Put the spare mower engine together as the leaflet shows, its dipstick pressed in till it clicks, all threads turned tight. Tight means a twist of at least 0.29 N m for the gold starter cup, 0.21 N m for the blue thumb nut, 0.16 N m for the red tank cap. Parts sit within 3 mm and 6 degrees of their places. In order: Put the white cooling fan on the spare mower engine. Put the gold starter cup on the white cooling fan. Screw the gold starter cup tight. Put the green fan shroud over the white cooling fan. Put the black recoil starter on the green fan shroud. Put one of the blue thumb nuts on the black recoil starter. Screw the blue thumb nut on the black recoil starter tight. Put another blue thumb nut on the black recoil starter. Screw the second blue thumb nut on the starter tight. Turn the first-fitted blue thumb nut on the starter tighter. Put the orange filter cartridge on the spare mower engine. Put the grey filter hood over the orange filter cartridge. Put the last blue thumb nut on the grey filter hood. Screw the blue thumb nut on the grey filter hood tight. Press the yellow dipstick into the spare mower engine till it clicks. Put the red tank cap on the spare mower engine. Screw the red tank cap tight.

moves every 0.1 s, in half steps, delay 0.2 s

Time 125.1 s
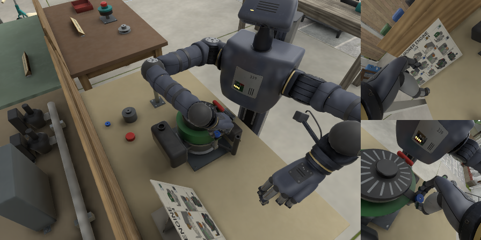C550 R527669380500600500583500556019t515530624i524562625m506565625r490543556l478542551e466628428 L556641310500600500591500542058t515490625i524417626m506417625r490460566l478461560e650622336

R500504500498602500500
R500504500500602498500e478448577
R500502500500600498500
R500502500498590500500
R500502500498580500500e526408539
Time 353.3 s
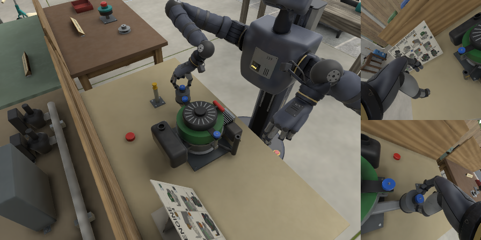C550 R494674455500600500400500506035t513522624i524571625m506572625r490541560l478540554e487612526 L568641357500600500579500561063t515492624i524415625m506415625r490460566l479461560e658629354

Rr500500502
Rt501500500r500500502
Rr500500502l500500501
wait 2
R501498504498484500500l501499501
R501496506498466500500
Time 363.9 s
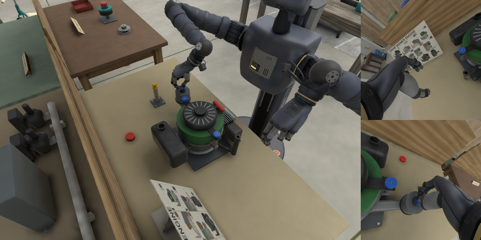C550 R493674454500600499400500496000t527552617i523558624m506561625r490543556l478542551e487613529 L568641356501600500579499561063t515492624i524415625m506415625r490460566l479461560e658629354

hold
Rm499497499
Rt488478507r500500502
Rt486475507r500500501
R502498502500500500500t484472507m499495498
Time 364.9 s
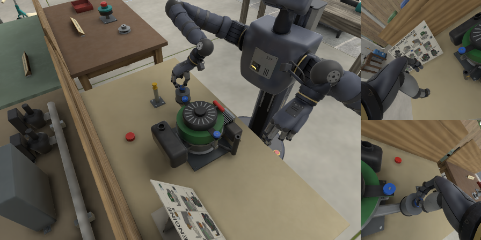C550 R493671454498600498400498504010t513534624i524560625m506559625r490540566l479539559e487611527 L569641357500600500579500561063t515492624i524415625m506415625r490460566l479461560e658629354

R504504503t510516499m500500501
R504498503t510517499
R502494502t506510499m500500501
R500490502t503502500i500503500m500503501
R501490504t502492500i500510500m500511500
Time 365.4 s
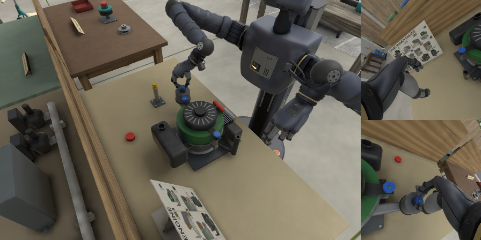C550 R493671454499600499400499504017t512528625i524560625m506561625r490540566l479539559e487611527 L569641357500600500579499561063t515492624i524415625m506415625r490460566l479461560e658629354

R505496507t501491500i500510500m500510500
R505504507
R505508507503500496500
R503508507
hold
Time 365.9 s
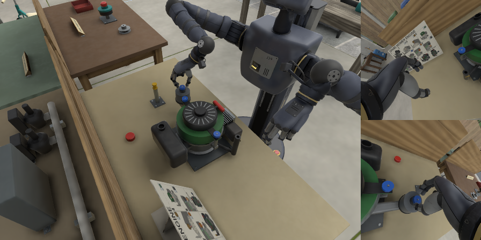C550 R494670455499600499400499503032t515524625i524570625m506571626r490540566l479539559e487611528 L569641357500600500579500561063t515492624i524415625m506415625r490460566l479461560e658629354

hold
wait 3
R500502500
hold
hold
R500482500
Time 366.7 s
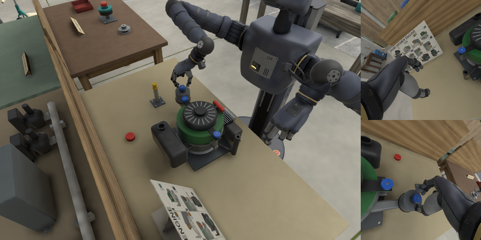C550 R494671456501600500400501503033t515523624i524571625m506571626r490540566l479539559e487611529 L569641357500600500579500561063t515492624i524415625m506415625r490460566l479461560e658629354

R493468503t500496500i500504500m500503500
R471472516t500495500i500505500m500504500
R445486530500498500500i500504500
R425498541500496500500e508524568
R414506545500496500500e509528570
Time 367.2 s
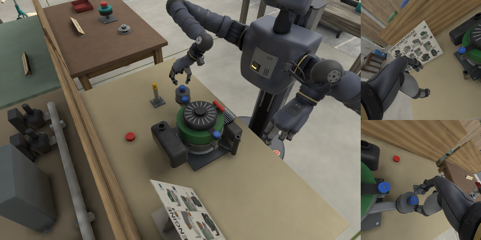C550 R492666457501600500400501503038t515520624i524574625m506573626r490540566l479539559e488611532 L569641356500600500579500561063t515492624i524415625m506415625r490460566l479461560e658629354

R412510545500496500500e510532564
R414512545
R419512542500496502500
R427514537
R451524527
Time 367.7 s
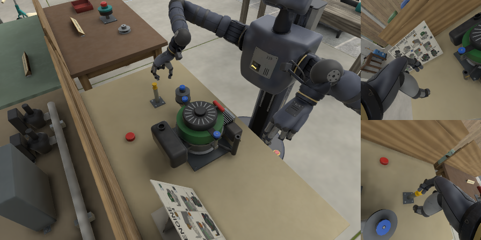C550 R468668469501600500400501500042t515518624i524575625m506575626r490540566l479539559e490619550 L569641357500600500579500561063t515492624i524415625m506415625r490460566l479461560e658629354

R476534512
R491526503
R500516500
R502506500
hold
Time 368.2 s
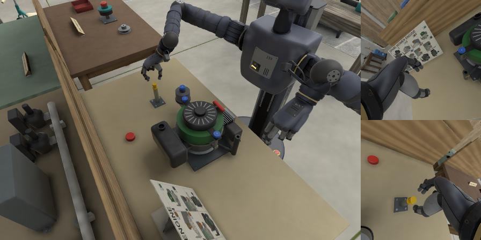C550 R457674475501600500400501498042t515518624i524575625m506575626r490540566l479539559e491625556 L568641357500600500579499561063t515492624i524415625m506415625r490460566l479461560e658629354

hold
hold
R500518498
R502536498
R502540500e498506498
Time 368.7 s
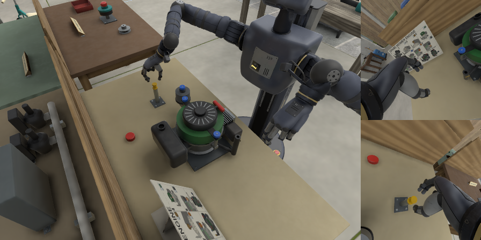C550 R457675475500600500400500499042t515518624i524575625m506575626r490540566l479539559e491625556 L569641357500600500579500561063t515492624i524415625m506415625r490460566l479461560e658629354

R500532500e500502502
R500526500
R502524500
R500518500
R500510500
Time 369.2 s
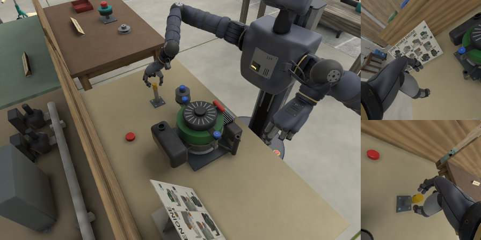C550 R457685475500600500400500498042t515518624i524575625m506575626r490540566l479539559e491627556 L569641357500600500579500561063t515492624i524415625m506415625r490460566l479461560e658629354

hold
R500500500
Rt500506500i500496500m500495500
Ri500495500m500494500
Rt500506500i500495500m500494500
Rt500505500i500495500m500494500
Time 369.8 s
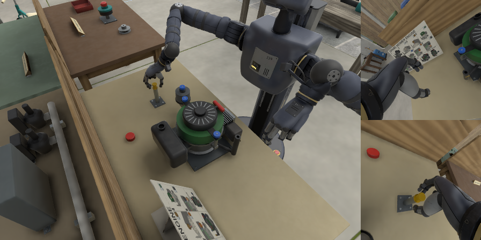C550 R457687475500600500400500499040t515519624i524575625m506574626r490540566l479539559e490628555 L569641357500600500579500561063t515492624i524415625m506415625r490460566l479461560e658629354

Rt500504500i500495500m500494500
Rt500504500i500495500m500494500
Rt500504500i500495500m500494500
Rt500505500i500495500m500494500
Rt500505500i500495500m500499499
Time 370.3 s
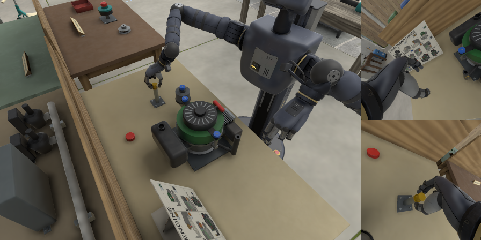C550 R457687475500600500400501499023t515527625i524566625m506564626r490540566l479539559e490628555 L569641357500600500579500561063t515492624i524415625m506415625r490460566l479461560e658629354

Rt500505500i500495500
R502500500t499500500i500495500
Rt500505498i499498499m500494498
Rt501514495i498494497m500489496r500501498l500501498
Rt503523492i498491496m499486495r500500497
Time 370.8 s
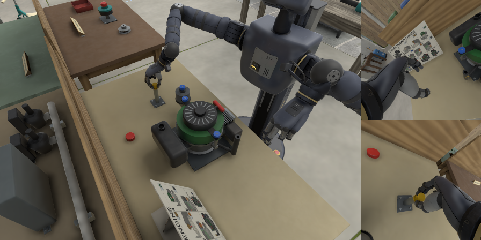C550 R457687475500600500400500499015t515532625i524560626m506564626r490540566l479539559e490628555 L569641357500600500579500561063t515492624i524415625m506415625r490460566l479461560e658629354

R502496500500498500500t503525491i498489496m499485494l501500497
R502478500t503523491r500500497l501500498
R500456500500500500500m500484493r500500497l501500498
R500440500t502522491i498488496r500500497l500500498
R502434498r500500497l500500498
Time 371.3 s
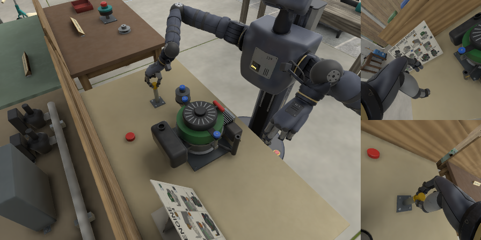C550 R457685475500600500400500498012t516535624i523560625m506563626r490540563l479539556e491628556 L568641357500600500579499561063t515492624i524415625m506415625r490460566l479461560e658629354

R502426498e506472499
R500420500r500501497l500501498
R502430500
R502448498
R500468500i498489496r499501499l500501498
